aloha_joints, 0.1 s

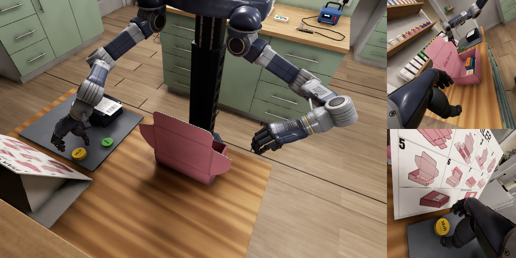R joints 16 71 -64 58 23 -93 77, 668 -196 934, 0 0 -100, 69 -72 0, 68, tips 15 5 124, 21 88 126, 4 88 125, -13 89 121, -28 91 109. L joints 84 72 -61 71 114 -97 -71, 427 433 1022, 13 -23 -96, -46 85 -26, 58, tips 15 -10 125, 21 -83 125, 4 -84 125, -13 -84 121, -28 -86 109. Torso joints 566. Base. Camera 968 405 1609, -63 -27 -73, -43 90 4
[1.463, 1.255, -1.065, 1.239, 1.996, -1.694, -1.236, 0.60, 0.015, -0.010, 0.125, 0.021, -0.083, 0.125, 0.004, -0.084, 0.125, -0.013, -0.084, 0.121, -0.028, -0.086, 0.109, 0.282, 1.231, -1.110, 1.012, 0.395, -1.617, 1.336, 0.71, 0.015, 0.005, 0.124, 0.021, 0.088, 0.126, 0.004, 0.088, 0.125, -0.013, 0.089, 0.121, -0.028, 0.091, 0.109, 0.566, 0.000, 0.000, 0.000]

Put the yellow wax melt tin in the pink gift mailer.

[1.463, 1.255, -1.065, 1.239, 1.996, -1.694, -1.236, 0.60, 0.015, -0.010, 0.125, 0.021, -0.082, 0.125, 0.004, -0.084, 0.125, -0.013, -0.084, 0.121, -0.027, -0.086, 0.110, 0.280, 1.212, -1.115, 1.004, 0.384, -1.598, 1.342, 0.71, 0.015, 0.005, 0.124, 0.021, 0.088, 0.126, 0.004, 0.088, 0.125, -0.013, 0.089, 0.122, -0.028, 0.090, 0.109, 0.566, 0.000, 0.000, 0.000]
